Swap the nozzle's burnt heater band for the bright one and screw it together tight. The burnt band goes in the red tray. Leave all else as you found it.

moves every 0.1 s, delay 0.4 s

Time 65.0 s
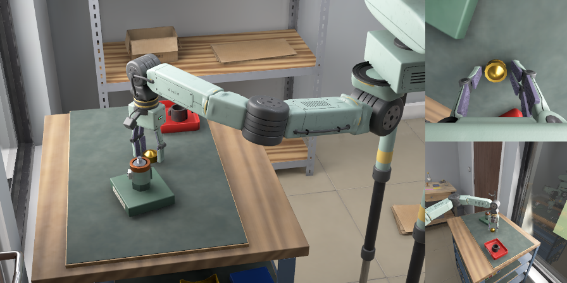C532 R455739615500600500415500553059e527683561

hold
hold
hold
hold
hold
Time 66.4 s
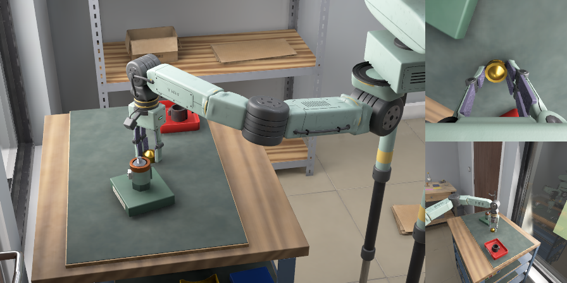C532 R455739615500600500415500553042e527684561

R499472487500482500500
R499474484500481500500
R500477481500481500500
R500479479500481500500
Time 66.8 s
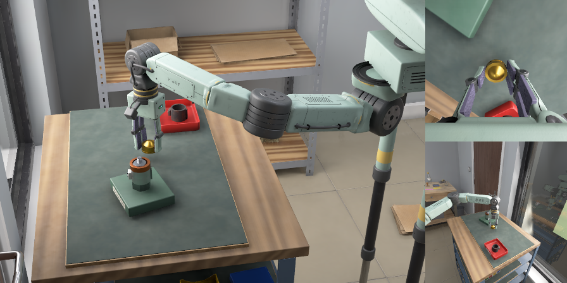C532 R455730613500600500410500544042e528679562

R499481478500482500500
R499483477499482500500
R499484475499481500500
R499486474500481500500
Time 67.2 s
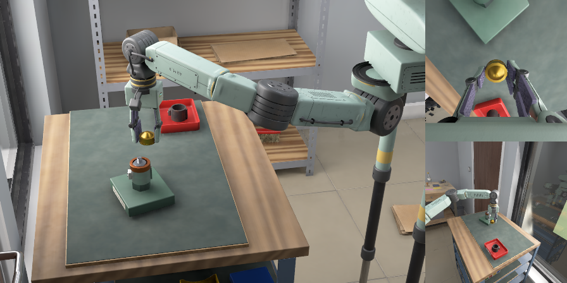C532 R454719606500600500401500517042e531673561

R499488473500482500500
R499489473500482500500
R499491473500481500500
R499492472500481500500
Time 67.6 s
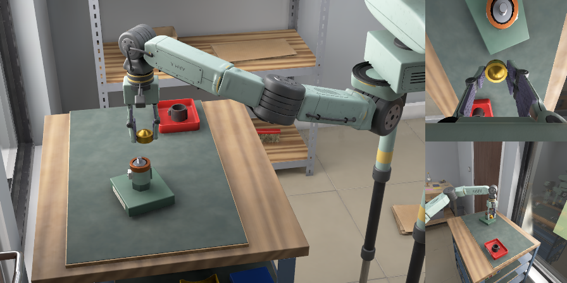C532 R454712596500600500401500490042e534669559

R499494472499483500500
R499496473499486500500
R500500478500491500500
R500504484500496500500
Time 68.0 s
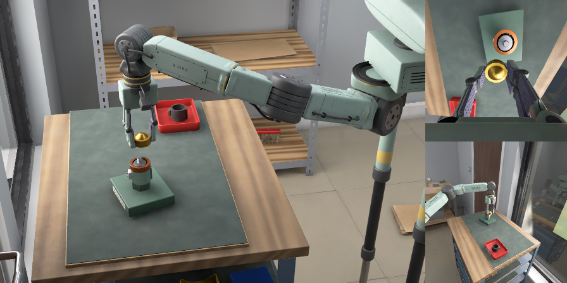C532 R454708584500600500407500463042e537667557

R500505491
R500504498
hold
R500500500
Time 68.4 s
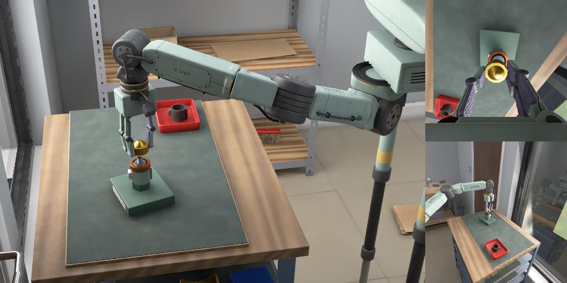C532 R454707574500600500415500447042e539666555

hold
hold
R500501500
R500502500
R500504500
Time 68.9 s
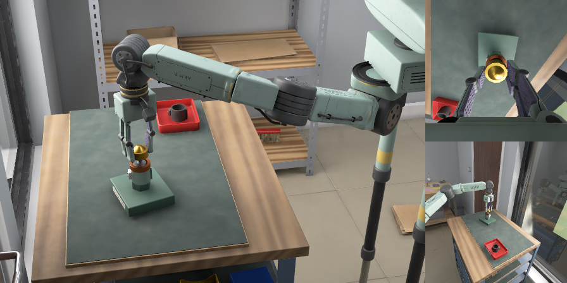C532 R453709572500600500415500447042e540667554

R500505500
hold
hold
hold
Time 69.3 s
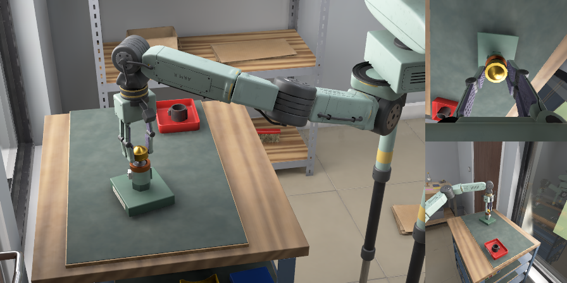C532 R453710572500600500415500447042e540667554

R500503500
R500506500
R500505500500505500500
R500501500500513500500
R500501500500529500500
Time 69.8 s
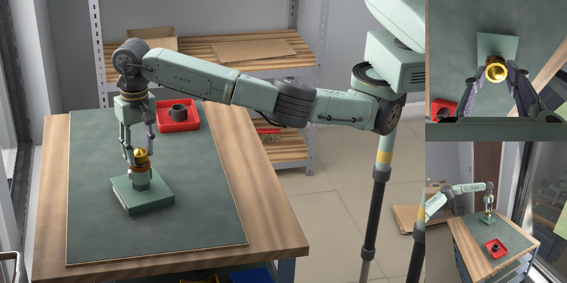C532 R453711572500600500415500447042e540668554

R500501500500545500500
R500501500500553500500
R500501500500553500500
R500501500501553500500
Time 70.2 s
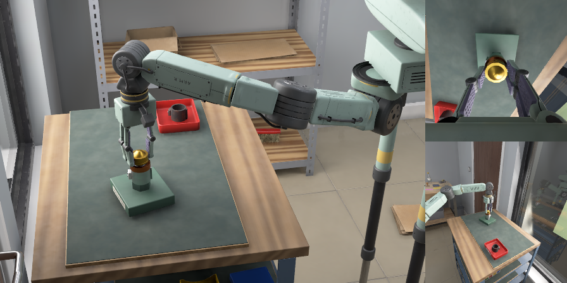C532 R453713572500600500411500455042e540669553

R500501500501554500500
R500501500500554500500
R500501500500554500500
R500501500500553500500
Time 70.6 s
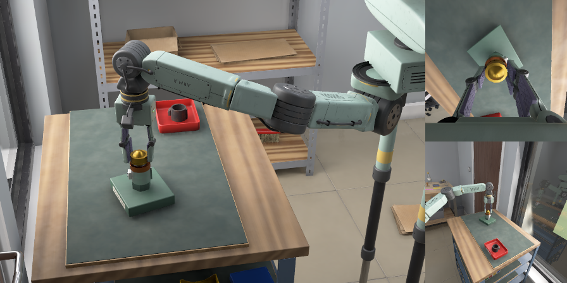C532 R453713572500600500403500523042e539671552

R500501500500553500500
R500501500500554500500
R500501500500554500500
R500500500500554500500
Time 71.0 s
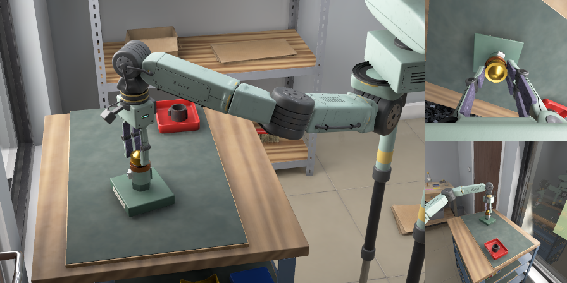C532 R453713572500600500449500586042e538674552

R500500500500553500500
R500500500500554500500
R500500500500553500500
R500500500500553500500
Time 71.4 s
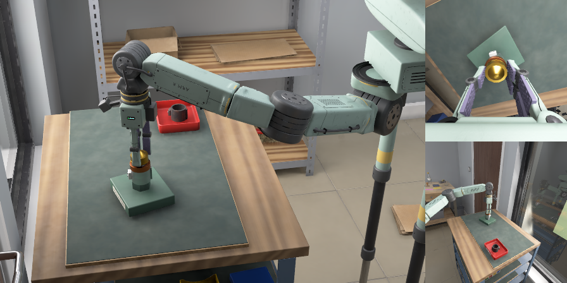C532 R453713572500600500524500597042e538676551

R500500500500555500500e502497500
R500500500500554500500
R500500500500554500500
R500500500500554500500
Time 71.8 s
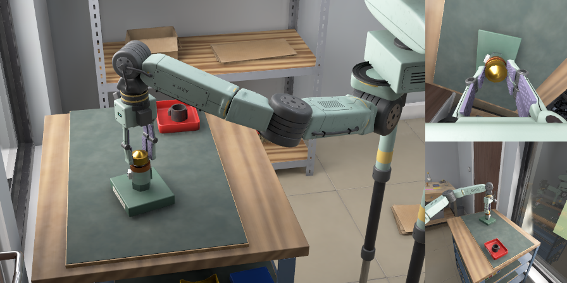C532 R453713573500600500585500553042e537678551

R500500500500553500500
R500500500500555500500
R500500500500555500500e503495500
R500500500500553500500
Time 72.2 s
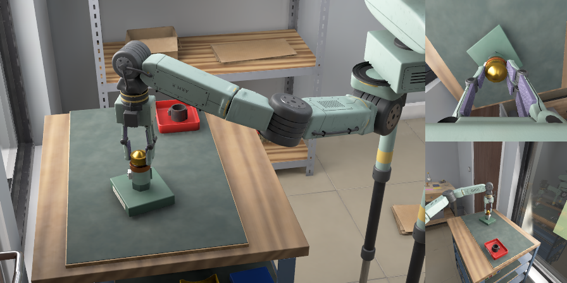C532 R453713573500600500597500475042e537677551

R500500500500549500500
R500500500500532500500
R500500500500512500500
R500500500500502500500
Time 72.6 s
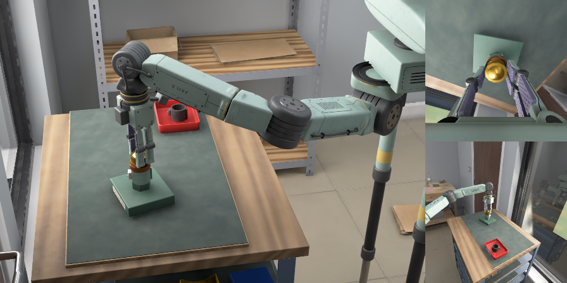C532 R453713572500600500551500414042e537678551

hold
R500500500500499500510
R500500500500493500500
R500500500500485500500
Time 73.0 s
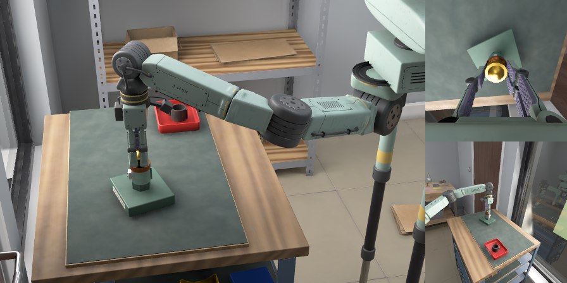C532 R453713572500600500506500400042e537678551

R500500500500470500500
R500500500500455500500
R500500500500448500500
R500500500500447500500
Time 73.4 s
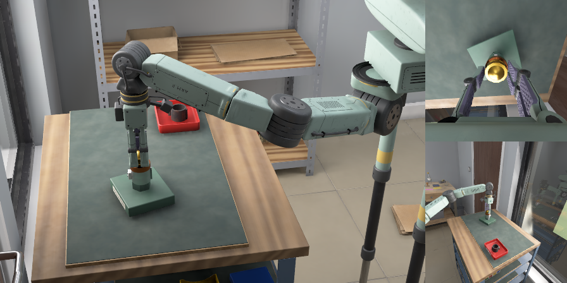C532 R453713573500600500513500401050e537678551

R500500500500448500500
R500500499500447500500
R500500499500448500500
R500500500500447500500
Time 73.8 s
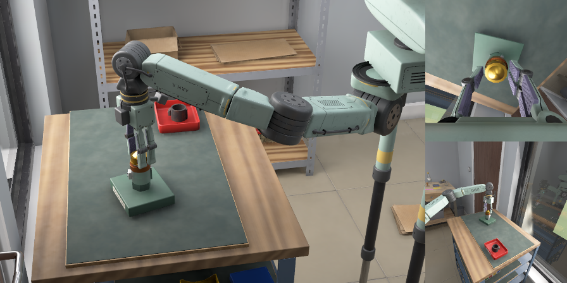C532 R453713573500600500570500428052e538676551

R500500500500447500500
R500499500500448500500
R500499500500448500500e503490502
R500500500500446500500
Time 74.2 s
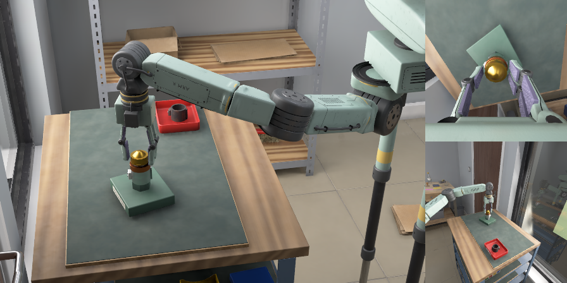C532 R453713572500600500600500498052e538674552

R500500500500447500500
R500500500500448500500
R500500500500448500500
R500500500500447500500
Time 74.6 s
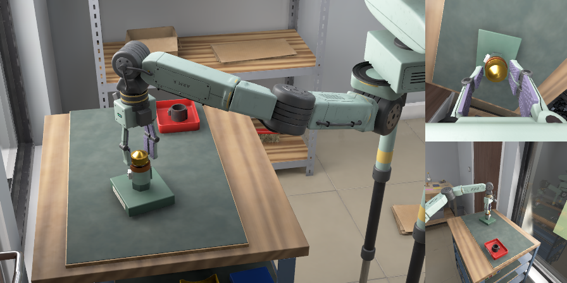C532 R453713572500600500572500569052e539671552

R500500500500446500500
R500500500500446500500
R500500500500447500500e502497501
R500500500500447500500e499502500
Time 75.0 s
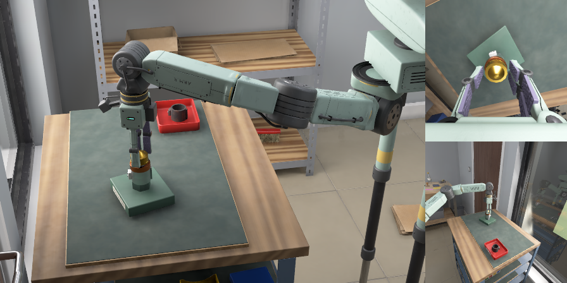C532 R453713572500600500504500600052e540668553

R500500500500448500500
R500500501500447500500
R500500500500448500500e499502499
R500500500500448500500
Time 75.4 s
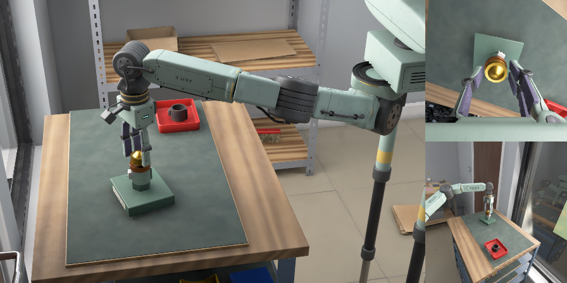C532 R453713572500600500432500574052e541666554

R500500499500446500500e499500500
R500499500500447500500e498502500
R500500500500447500500
R500501500500451500500
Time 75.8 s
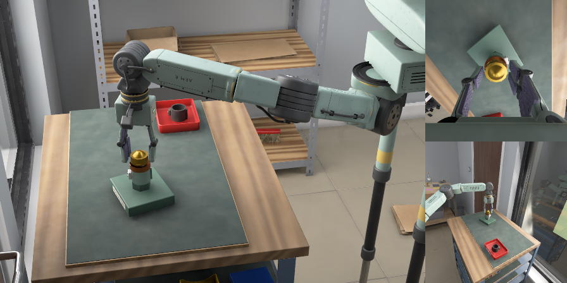C532 R453713573500600500400500505052e541666554

R500500500500468500500
R500499500500488500500
R500500500
hold
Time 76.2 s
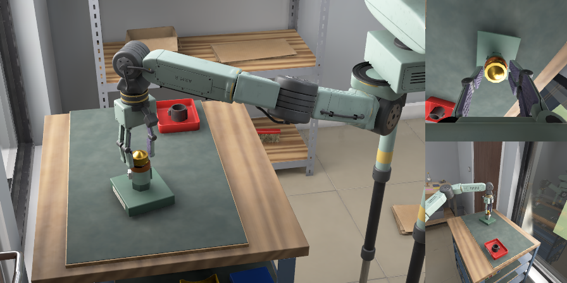C532 R453713572500600500425500434052e541666554

R500500500500501500482
R500500500
R500501500500503500500
R500501500500509500500
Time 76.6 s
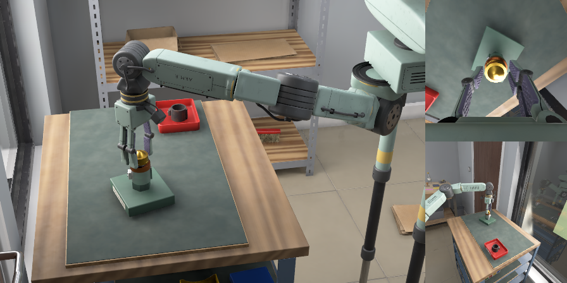C532 R453713572500600500439500421052e541665555

R499501500500517500500
R499501500500533500500
R499501500500549500500
R499501499500556500490
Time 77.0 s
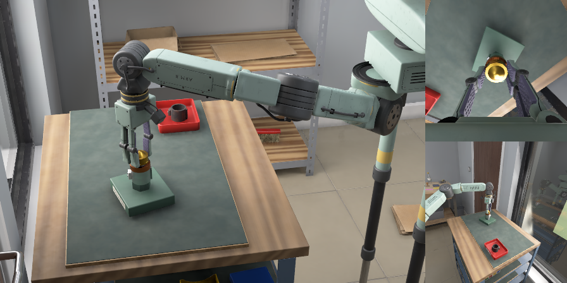C532 R453713573500600500436500423042e541665555

R499501500500557500500
R499501500500558500500
R499501500501558500500
R499501500501556500500
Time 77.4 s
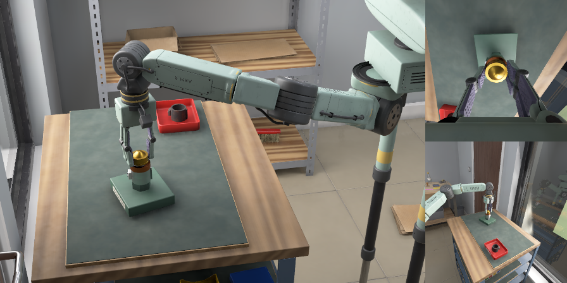C532 R453713573500600500406500467042e540667554

R499501500500557500500
R500501500500557500500
R500501500500557500500
R500501500500557500500
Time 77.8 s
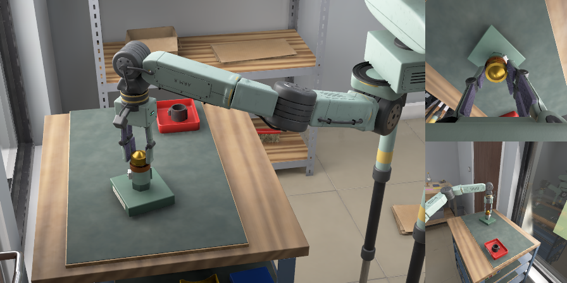C532 R453713572500600500412500548042e540670553

R500501500500557500500
R500501500500556500500
R500501500500556500500
R500501500500558500500
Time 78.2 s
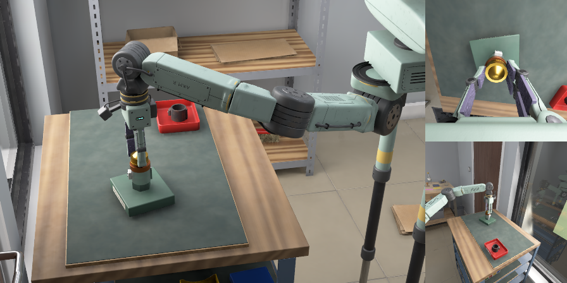C532 R453713572500600500477500597042e539673552

R500501500500557500500
R500501500500556500500
R500501500500557500500
R500500500500556500500
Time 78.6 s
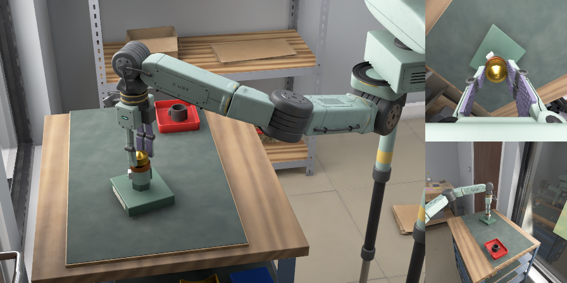C532 R453713572500600500557500582042e538675552

R500500500500557500500
R500500500500557500500e501498500
R500500500500558500500
R500500499500557500500
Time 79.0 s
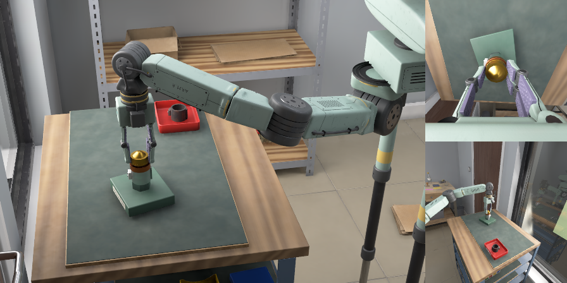C532 R453713573500600500599500514042e537677551

R500500499500556500500
R500500499500557500500
R500500499500554500500
R500500499500534500500
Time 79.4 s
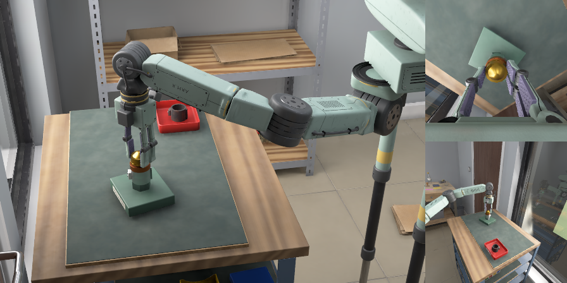C532 R453713573500600500577500436042e537677551

hold
hold
hold
R500500499500493500510
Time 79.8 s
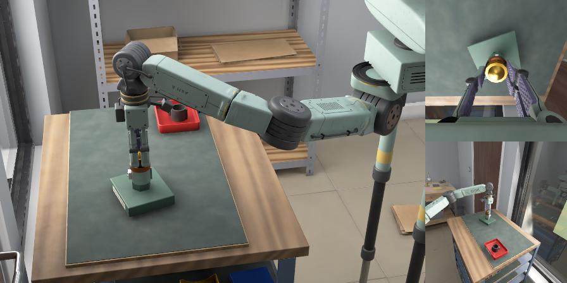C532 R453713573500600500510500401042e537679551

R500500499500484500500
R500500499500468500500
R500500500500454500500
R500500501500449500500
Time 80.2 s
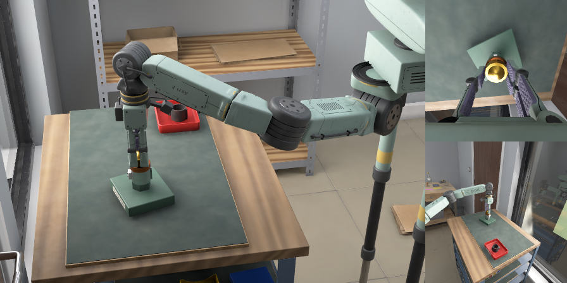C532 R453713573500600500507500400042e537679551

R500499501500447500500
R500499500500447500500
R500500499500447500500
R500501500500447500500
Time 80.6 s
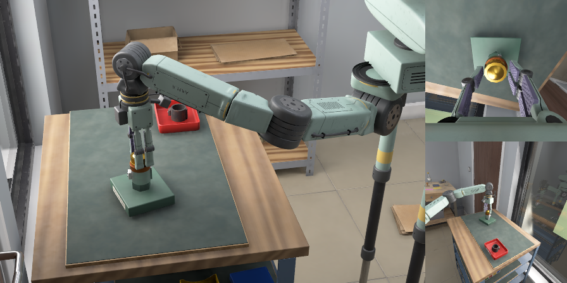C532 R453713572500600500555500416052e537678551

R500500500500447500500
R500500500500448500500
R500500500500448500500
R500500500500447500500
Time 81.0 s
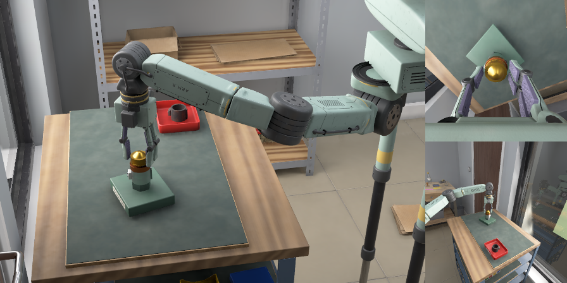C532 R453713572500600500598500479052e538676551

R500500500500447500500
R500499500500447501500
R500500500500447500500
R500500500500447500500
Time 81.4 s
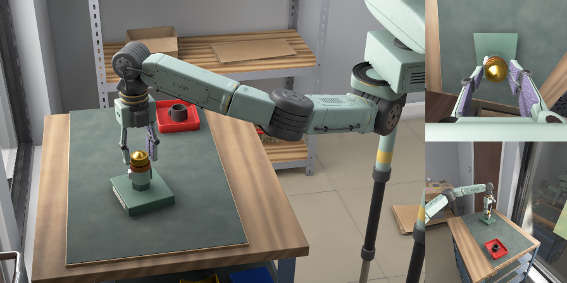C532 R453713572500600500585500553052e538674552

R499500500500447500500
R500500500500447500500
R500500500500448500500
R500500500500447500500
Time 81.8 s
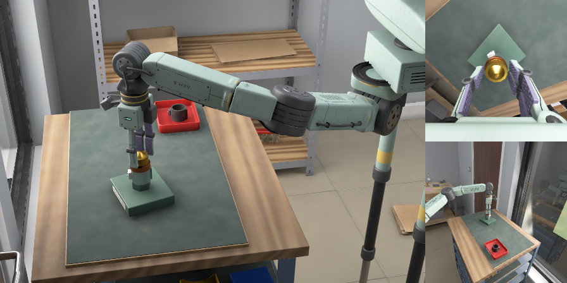C532 R453713572500600500523500597052e539672552

R500499500500447500500
R501500500500448500500
R500500500500447500500
R500500500500447500500e500498501
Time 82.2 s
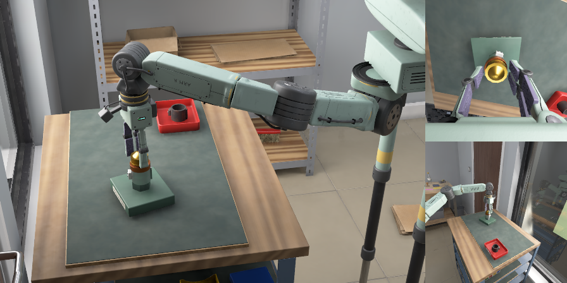C532 R453713572500600500448500585052e540669553

R500500500500448500500
R500501500500447500500
R500500500500447500500e499501499
R500499500500447500500
